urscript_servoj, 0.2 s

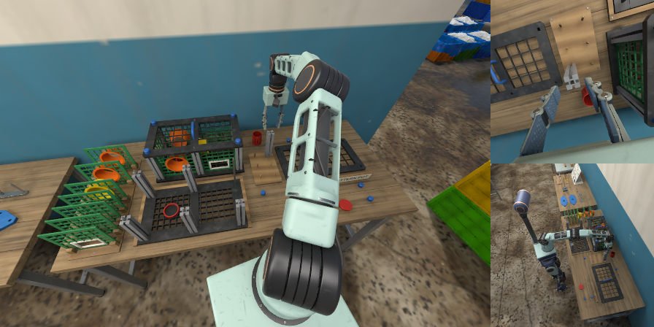R joints 36 63 30 52 -28 71 -1, 639 -262 230, -1 0 -100, 18 98 0, 52. Torso joints 445. Base. Head -20 50. Camera -7 108 816, 60 -22 -77, -34 -94 0
servoj([0.6233, 1.0940, 0.5162, 0.9160, -0.4824, 1.2388, -0.0147])
rq_move(158)
set_torso([0.445])
set_base([0.000, 0.000, 0.0000])
set_head([-0.3488, 0.8742])

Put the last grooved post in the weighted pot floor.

servoj([0.6206, 1.1013, 0.5082, 0.9279, -0.4881, 1.2124, -0.0085])
set_base([0.000, 0.000, -0.0002])
